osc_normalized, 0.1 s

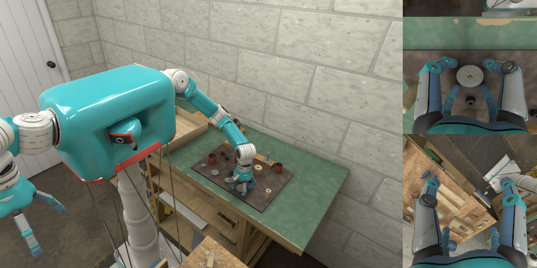R 298 -379 454, 1 -9 -100, 2 100 -9, 126, tips 0 -73 123, 72 0 123, 0 72 123, -72 0 123. L 377 359 26, 0 0 -100, -71 -70 0, 63, tips 0 38 123, 38 0 123, 0 -38 123, -38 0 123. Base. Camera 775 -360 901, -55 61 -58, 75 66 -1

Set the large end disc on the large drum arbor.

[0.000, 0.000, 0.000, 0.000, 0.000, 0.000, -1.00, 0.000, 0.000, 0.000, 0.000, 0.000, 0.000, 0.000, 0.000, 0.000, 0.000, 0.000, 0.000, 0.000, 0.000, 0.000, 0.000, 0.000, 0.000, 0.08, 0.000, -0.022, 0.000, -0.030, 0.000, 0.000, 0.000, 0.033, 0.000, 0.033, 0.000, 0.000, 0.000, 0.000, 0.000]
